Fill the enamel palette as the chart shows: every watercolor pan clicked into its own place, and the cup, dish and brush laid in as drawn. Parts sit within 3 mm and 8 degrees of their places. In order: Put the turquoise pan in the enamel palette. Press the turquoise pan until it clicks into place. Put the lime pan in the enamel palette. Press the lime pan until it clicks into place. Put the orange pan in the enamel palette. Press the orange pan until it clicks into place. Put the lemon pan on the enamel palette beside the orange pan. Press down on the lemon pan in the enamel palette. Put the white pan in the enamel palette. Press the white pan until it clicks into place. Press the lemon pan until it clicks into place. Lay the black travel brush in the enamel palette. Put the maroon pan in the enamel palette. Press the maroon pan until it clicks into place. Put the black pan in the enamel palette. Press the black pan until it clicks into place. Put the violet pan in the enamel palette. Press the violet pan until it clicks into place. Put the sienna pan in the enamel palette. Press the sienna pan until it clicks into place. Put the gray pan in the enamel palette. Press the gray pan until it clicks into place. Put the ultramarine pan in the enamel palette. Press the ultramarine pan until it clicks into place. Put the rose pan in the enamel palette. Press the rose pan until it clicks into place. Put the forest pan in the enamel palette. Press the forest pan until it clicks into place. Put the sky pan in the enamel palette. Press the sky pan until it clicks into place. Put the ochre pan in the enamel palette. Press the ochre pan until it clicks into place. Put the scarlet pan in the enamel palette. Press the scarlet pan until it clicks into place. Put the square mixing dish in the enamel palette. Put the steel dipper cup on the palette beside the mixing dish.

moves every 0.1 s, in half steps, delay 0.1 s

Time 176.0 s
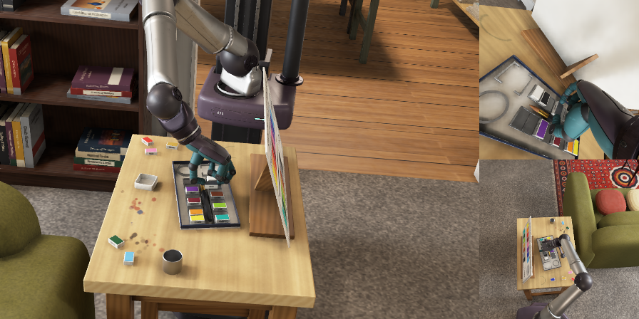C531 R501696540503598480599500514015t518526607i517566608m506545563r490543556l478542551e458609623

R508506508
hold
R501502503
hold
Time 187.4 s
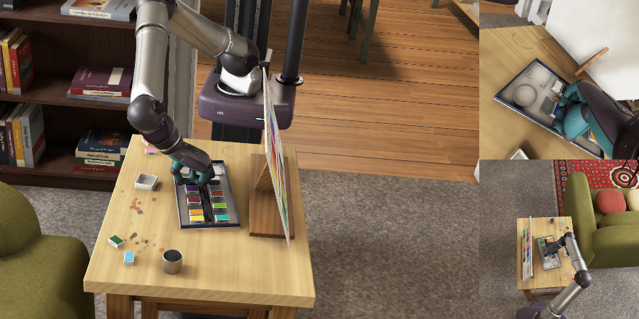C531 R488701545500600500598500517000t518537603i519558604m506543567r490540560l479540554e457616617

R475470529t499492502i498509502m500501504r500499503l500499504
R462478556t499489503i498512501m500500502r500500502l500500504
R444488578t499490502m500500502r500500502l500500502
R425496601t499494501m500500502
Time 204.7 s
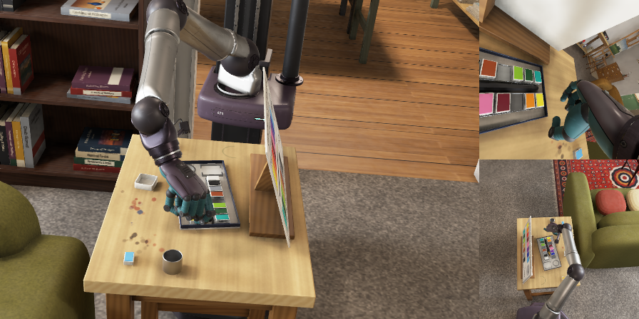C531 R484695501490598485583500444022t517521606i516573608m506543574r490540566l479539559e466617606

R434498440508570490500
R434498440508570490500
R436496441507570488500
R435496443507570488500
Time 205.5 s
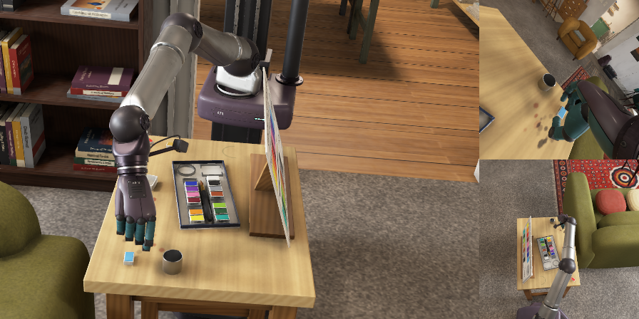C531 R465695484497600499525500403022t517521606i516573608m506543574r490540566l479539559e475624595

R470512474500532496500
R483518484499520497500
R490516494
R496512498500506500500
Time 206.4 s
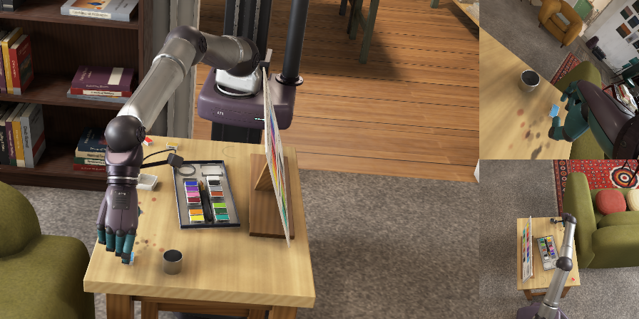C531 R460698479500600500505500400022t517521606i516573608m506543574r490540566l479539559e478630591

R501522503
R498528504
R499524502t500505500i501495500
R499516502
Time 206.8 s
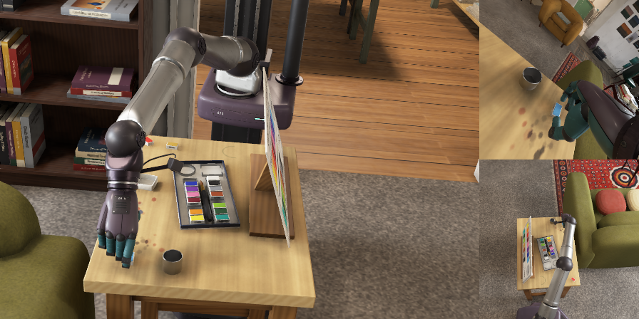C531 R460701479500600500505500400022t517521606i517572608m506543574r490540566l479539559e478631590

R501510503i501495500
R501504503i500495500
Rt500497500i500499500
Rt500499500i500497499m500500499r500501499
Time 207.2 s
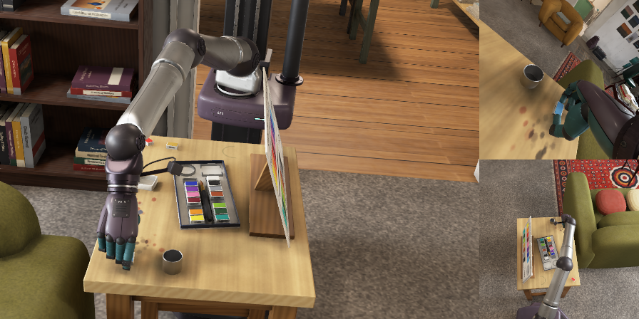C531 R460703479500600500505500400015t517525606i517567608m506543574r490540566l479539559e477632590

Rt500504498i501495497m500500497r500500497l500500498
R499492502t500507498i501494497
R500480504500498500500m500500497r500500497l501500497
R504468512500494500500t500508498i501491497m500500497r500500497
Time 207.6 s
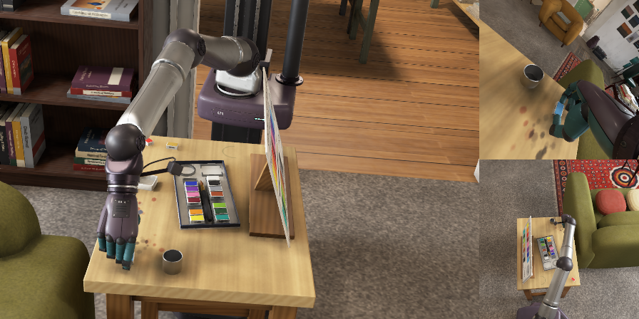C531 R460703479500600500505500400014t517526606i517566607m506543572r490540564l479539557e477632590

R508462523500486500500m500500497r500500497l501501498
R515462543500472500500m500500497r500500497l500500498
R520468562500460500500m500500497r500500497l500500498
R527476581500448500500
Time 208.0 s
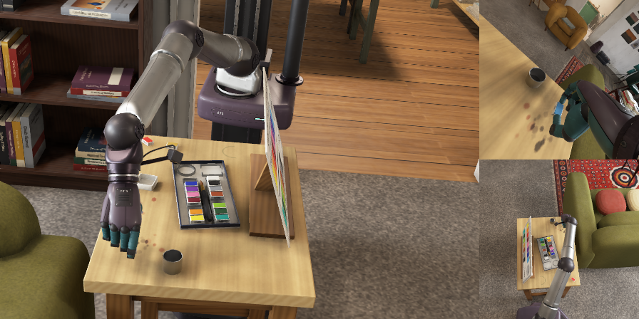C531 R462697484500600500518500402014t517526607i517566608m506543567r491540560l479540554e474625595

R534486594500438500500m500500497r500501497l500501498
R538492600500432500500
R540496606500430500500
R540498606501430498500m500501498r499501499l500501499
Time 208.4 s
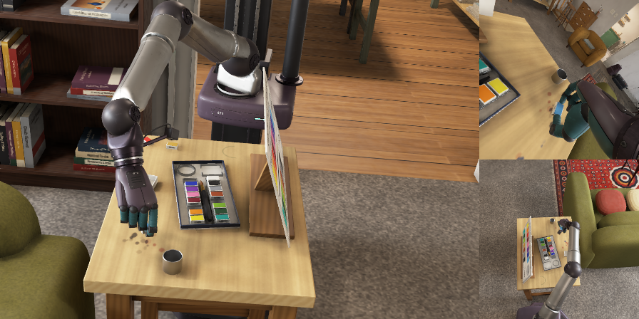C531 R466696497499600500546500411014t517526607i517566608m506543565r491541557l479541552e468620603

R540498608501430498500
R540498608501428498500
R540498608501428498500m500501499r500502499l500501499
R540498608501428498500
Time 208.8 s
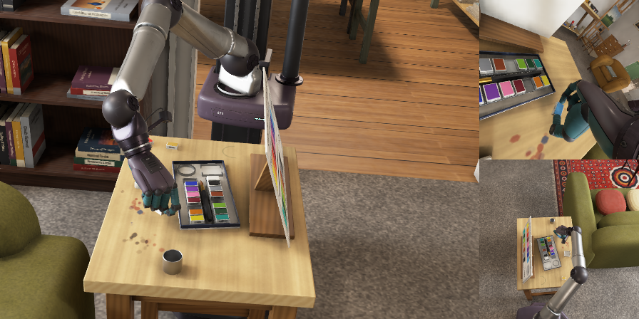C531 R473696514499600499576500435015t517526607i517566608m506545563r490541557l478541552e461616612

R540500608501430498500
R538500607501430498500
R538500607503430499500e482494532
R537500604502430501500
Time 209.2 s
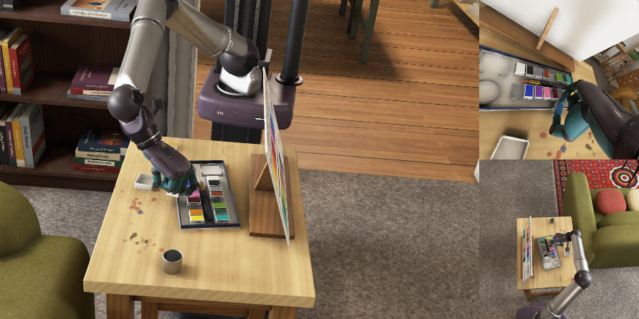C531 R479696531500600499595500469015t517526607i517566608m506545562r490543556l478542551e457613618

R536500600502434501500
R530500588500442500500
R524500573503452499500
R518502551503466499500
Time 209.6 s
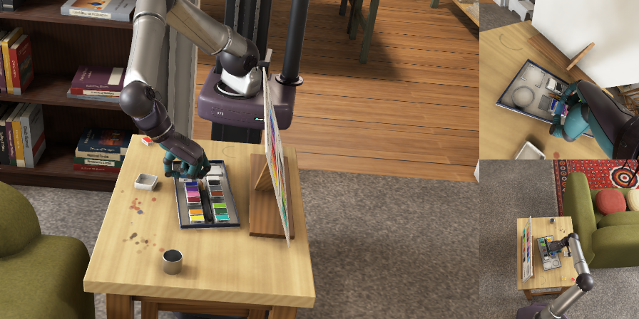C531 R485696546500600499600500504015t517526607i517566608m506545562r490543556l478542551e456611623

R512506533503478499500
R508508518
hold
R500504504
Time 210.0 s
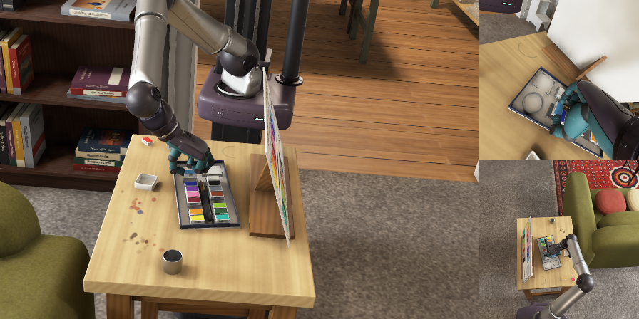C531 R487697551500600500599500516015t517526607i517566608m506545562r490543556l478542551e455611624

hold
hold
hold
R502508501
R503516499t500506497i501494498
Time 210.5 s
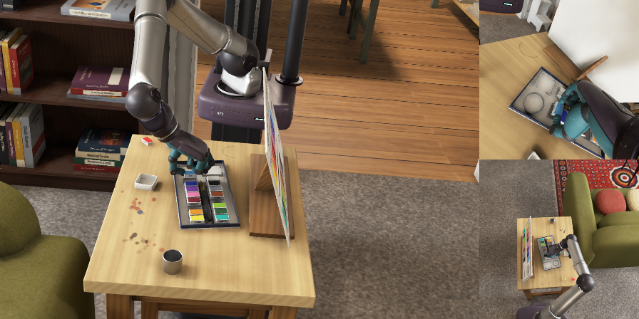C531 R486697551500600500599500516015t517526607i517566608m506545562r490543556l478542551e455611624

R504520500499502502500t500502499i500498499
R502516501t500499500i500501500
Rt500496501i500503500
Rt500495500i500504500
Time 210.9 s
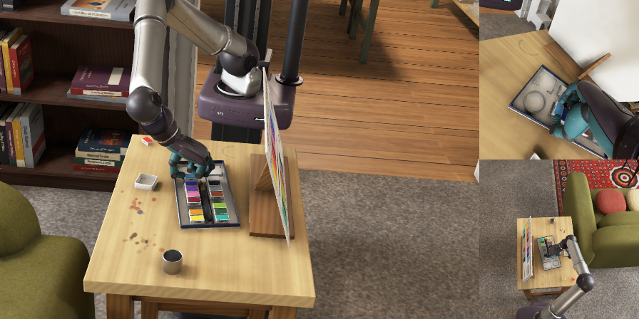C531 R487700551500600500599500516015t517526607i517567608m506545562r490543556l478542551e455612623

R501492503t500498500m500499503r500499502l500499501
R501484503t500506499i500494500m500498512r500497510l501497509
R500484500t500511499i500494499
R496492498t500505499i500494499
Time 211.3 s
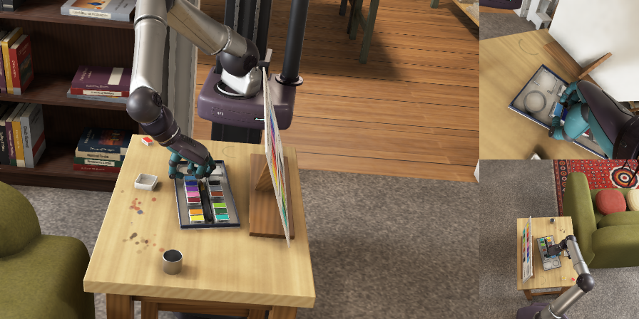C531 R487699551500600500599500515015t517525607i517567608m506543570r490540562l479540556e455612624

R496500498i501496500
R497506501t500499500
R499514502t500501500
R501520503t501503500
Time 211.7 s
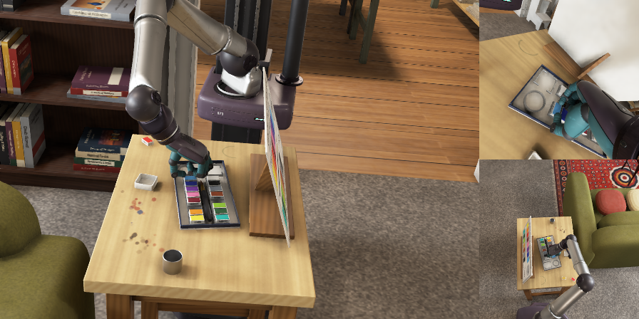C531 R486699551500600500599500515009t517529606i518562608m506543574r490540566l479539560e455612623

R501524503t501501500i500498499
R499528502t500503499i500496499m500500498r500500499l500500498
R499530502t501505498i501494498m500500497r500500497
Rt501506498i501493498m500500497l501500497
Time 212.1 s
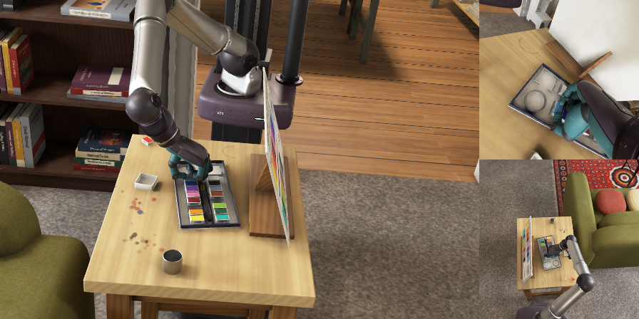C531 R486701551500600499599500515006t517531605i518560606m506543574r490540566l479539559e455613623

Rm500500497r500500497
Ri500496501m500500497r500500497l501501497
Rm500500497
Rm500500497r500500497l500500498
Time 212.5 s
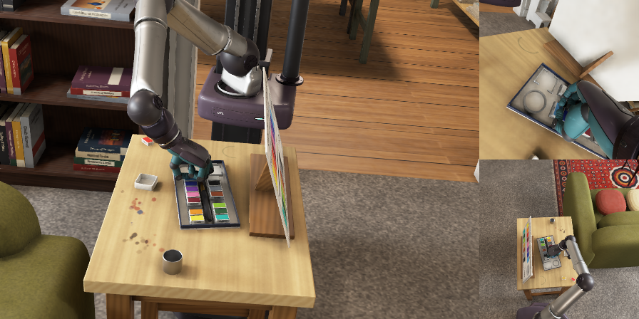C531 R487701551500600500599500515000t518536602i519557603m506543570r490540562l479540556e455613622

R493516501t500500502i500498502l500500498
R492498503t500498504i499500503m500500501r500501500l501500500
R491478505500500500500t500495504i499504504m500501503r500501504l500500503
R487470516500502500500t500493504i499507504m500500504r500500504
R487470531500504500500t500492502i499508503r500499503
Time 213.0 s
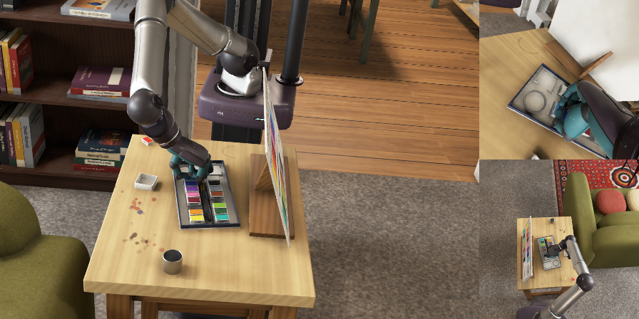C531 R487701551500600500599500515000t518536604i519558605m507543568r490540561l479540555e455613623

R482478560500510500500t499489502i498512501m500500502r500500502l500500502
R473488586498516499500t499490501m500500504r500500502
R462496612498520499500t499493501l500500502
R454498630500522500500t500497499r500500502
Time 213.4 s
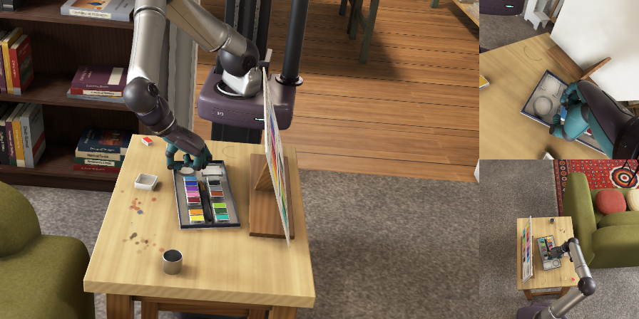C531 R484697558500600500599500511018t517524607i517571608m507543572r490540564l479540558e455607631

R453500639500524500500t500499499l500499501
R454500637501524498500
R461500620501522498500
R468502597503518499500
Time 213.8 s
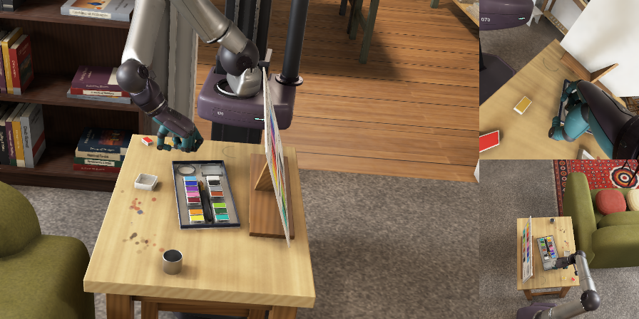C531 R476697579500600499600500498022t517521606i517573608m507543575r491540566l479539560e456599651

R480504568502512501500
R489508543502508501500
R494508524
R497508512
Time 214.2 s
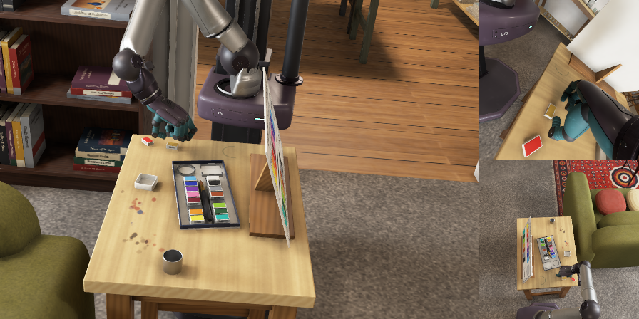C531 R472697592500600499599500490022t517521606i517573608m507543575r491540566l479539560e459595661

hold
hold
hold
hold
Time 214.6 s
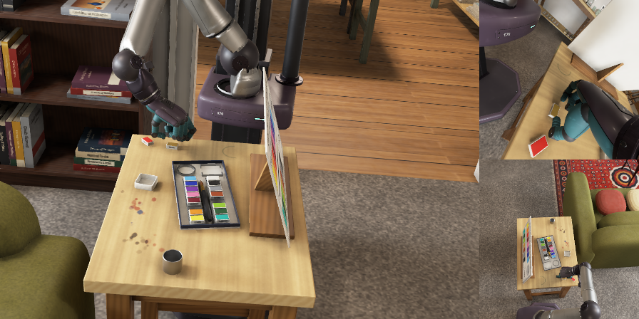C531 R472698593500600500599500489022t517521606i517573608m507543575r491540566l479539560e459595662

R500512500
R501522498
R500526500
R502524501t500505500i500495500
R502518501
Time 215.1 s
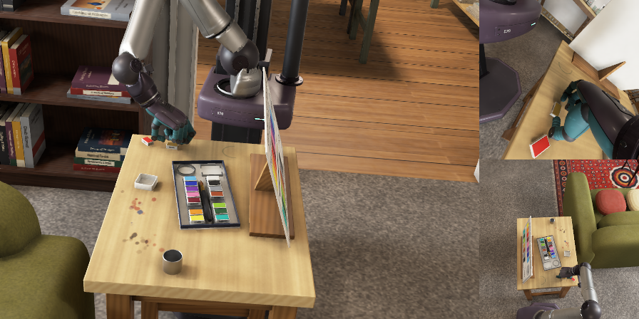C531 R472701593500600500599500489022t517521606i517573608m507543575r491540566l479539560e457596661

Ri500495500
Ri500495500
Rt500497500i500499500
Rt500500499i501497498m500500499r500500499l500500499
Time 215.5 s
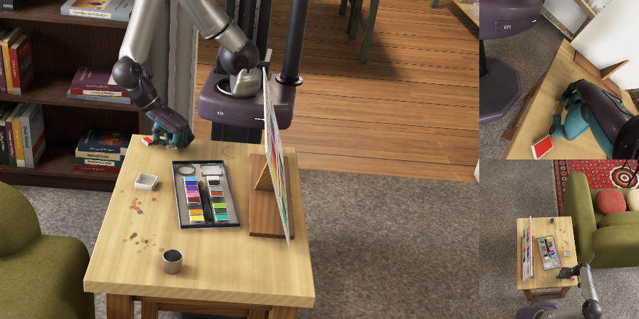C531 R472703593500600500599500489015t517525606i517567608m507543575r491540566l479539560e456597660

Rt500504498i501495497m500500497r500500497l501500497
R499492502t500507498i501494497
R503480499m500500497r500500497l501501497
R507470488500498500500t501507498i501492498m500500497r500500497l501500497
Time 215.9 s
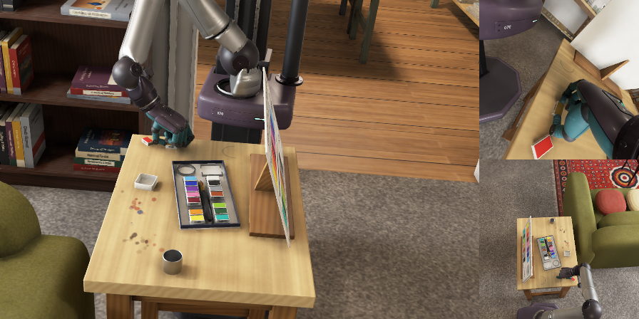C531 R472703593500600500599500489015t517525606i517567607m507543572r491540564l479539557e456597660

R516464472500496500500m500500497l500500498
R529464447500492500500m500500497r499500497l500500498
R543468423500490500500
R556478398500486500500t500507497m500500497r500500497l500501498
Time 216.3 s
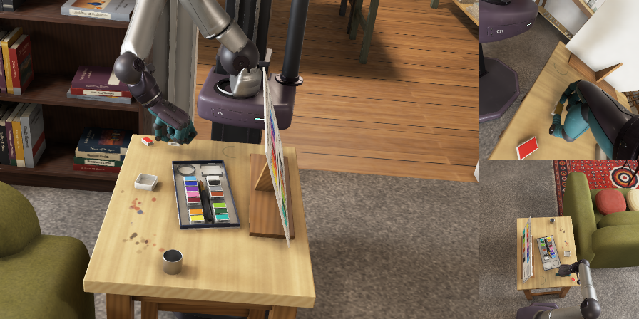C531 R475697586500600500600500492014t518526607i517566608m507544568r490540560l479539554e458596656

R565488380500486500500
R572494370498484499500m500500497r500501498l500501498
R576498365498484499500
R576498365498482499500
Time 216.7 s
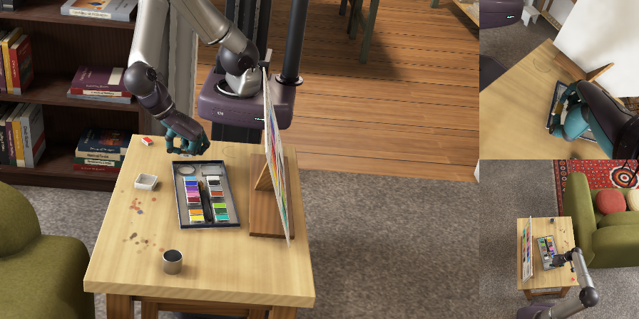C531 R484696568500600500600500500014t518526607i517566608m507544565r490540558l479540552e456600644

R576498365499482502500m500501498r500501499l500501499
R574498368499484502500
R569500375497484501500
R561500391498486499500r499501499
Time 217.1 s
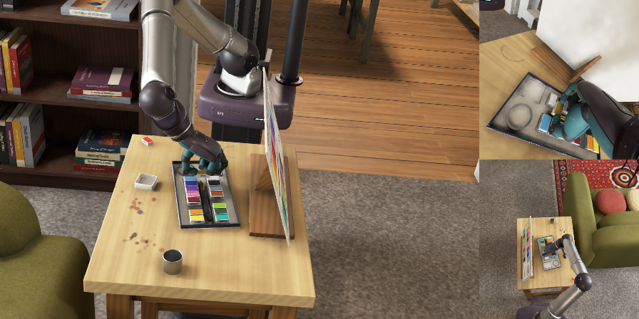C531 R496695547500600500600500509015t518526607i517566608m507544563r490541557l478542551e458609623

R550500412498488499500
R534502438
R522506464
R512506481
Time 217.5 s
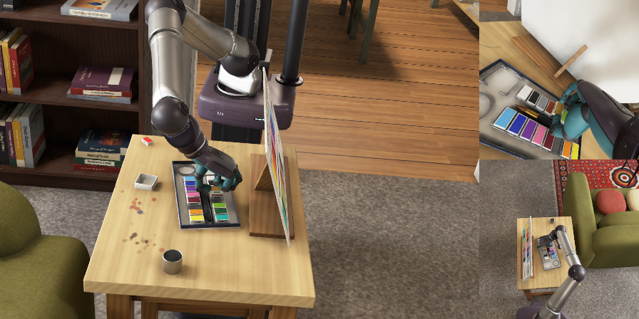C531 R503696532500600500599500516015t518526607i517566608m507545563r490542556l478542551e464618607

R505506493
hold
R500502500
hold
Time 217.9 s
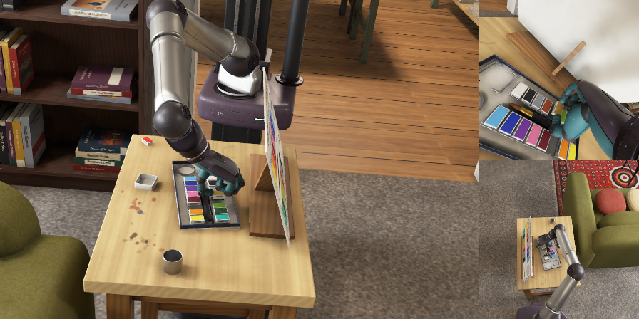C531 R504697531500600500599500516015t518526607i517566608m507545563r490542556l478542551e465619606

hold
hold
R501508503500496500500
R501516503500494500500t499505498i501494498r500501500
R499518502t500502499i501498499
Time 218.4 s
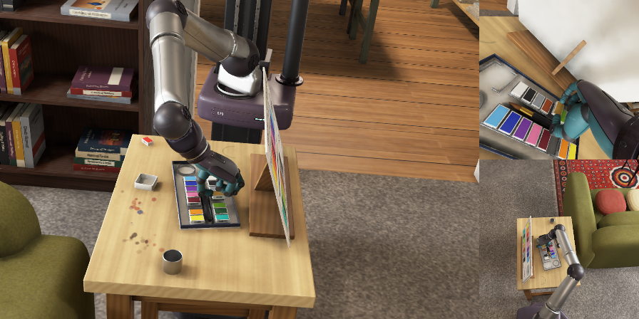C531 R504697531500600500599500516015t518526607i517566608m507545563r490542556l478542551e465619606

R499516502500496500500t500499500i500501500r500499500
Rt500496501i499503500r500499500
R499502502t500495501i499504500
R499492502t500498500m500499503r500499502l500499502
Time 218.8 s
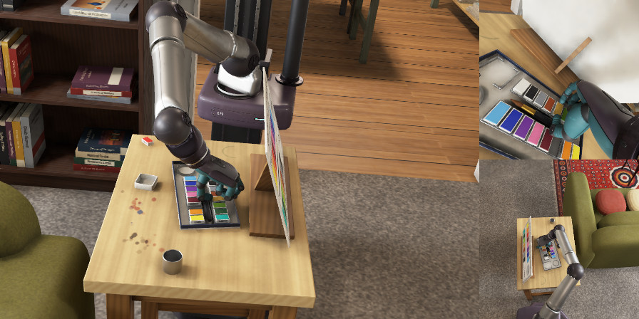C531 R504700531500600500598500519018t517524607i517568608m507545563r490541556l478542551e465621605

R499484502t500506499i501495500m500499512r500499510l501497509
R499484502t500506499i501495500
R497492501t500505499i501495499
R497500503i500495500
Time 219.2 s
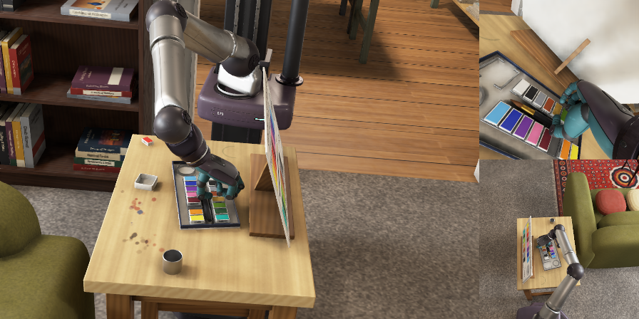C531 R504699531500600500598500519013t517526607i518566608m507543572r490540564l479539558e465620605

R497506501
R499512502t500501500i500497500
R499520502t500503500
R501524503t500504500
